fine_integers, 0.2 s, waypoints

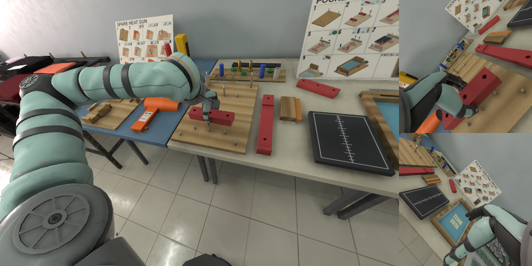R 540 -272 1085, 0 0 -100, 94 34 0, 81, tips 13 -10 103, 18 89 104, 3 90 105. L 490 272 941, 1 -1 -100, -98 -18 0, 31, tips 13 -17 104, 20 -60 105, 6 -61 106. Base. Head 36 35. Camera 201 52 1251, 49 49 -72, 57 -81 -16
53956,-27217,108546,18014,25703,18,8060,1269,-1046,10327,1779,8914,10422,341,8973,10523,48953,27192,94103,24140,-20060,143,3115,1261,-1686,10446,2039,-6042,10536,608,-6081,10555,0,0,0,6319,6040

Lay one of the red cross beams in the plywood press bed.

54010,-27314,108506,17934,25783,92,8060,1258,-1031,10331,1785,8896,10429,337,8961,10529,48588,28403,92703,24823,-19203,133,1697,1362,-3143,10142,1944,-5280,10362,528,-5302,10337,-49,-88,1,6317,6039
